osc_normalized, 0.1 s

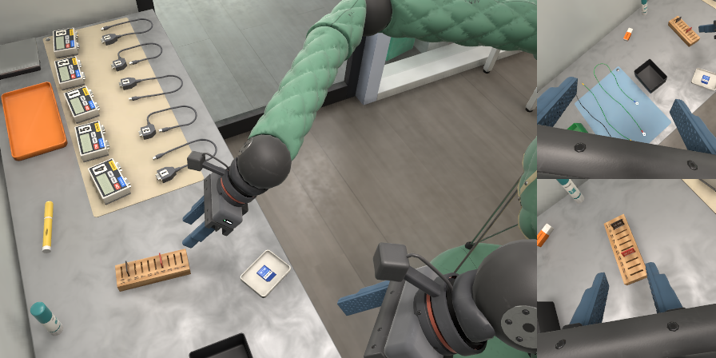R 775 448 118, 56 38 -74, 45 -89 -12, 45. L 471 655 372, 66 17 -73, -9 -95 -30, 110. Camera 473 851 892, 21 -57 -79, -94 -35 0

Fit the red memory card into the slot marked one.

[0.036, 0.021, -0.036, 0.008, -0.081, 0.042, 0.18, 0.000, 0.000, 0.000, 0.000, 0.000, 0.000, -1.00]
